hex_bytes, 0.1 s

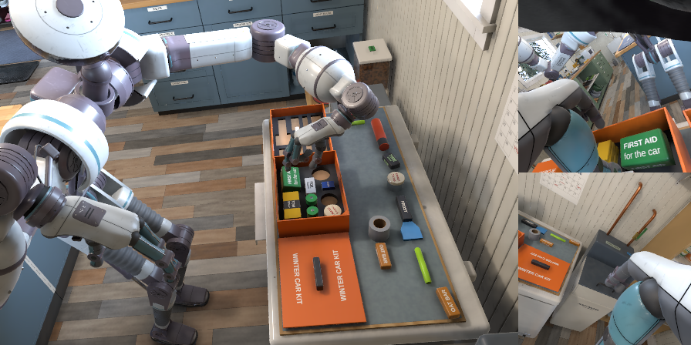R -299 601 427, 0 100 -1, 98 0 -19, 119, tips 21 -14 152, 30 130 154, 6 130 155. L 10 888 936, -31 94 -15, 88 34 33, 40, tips 22 -16 153, 22 -99 155, 8 -54 92. Base. Camera 1018, -9 69 72, 99 13 0

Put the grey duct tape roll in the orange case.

8008008008008008000008008008008008008008008008007958177FF7E27A0731A9E800800800800800800800800800800800800
